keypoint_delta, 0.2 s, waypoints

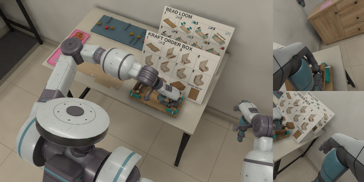R 403 1026 461, -1 100 0, 14 0 99, 119, tips 21 -14 152, 30 130 154, 6 130 155. L 123 1185 649, 0 100 1, -100 0 9, 2, tips 24 -41 134, 27 -71 136, 9 -55 85. Base. Camera 2068, -4 85 53, 100 5 0

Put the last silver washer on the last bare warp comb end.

Rt500500500i500500500m500500500 L500503501506500499497500500t500498499i501502499m500500500 B500500500
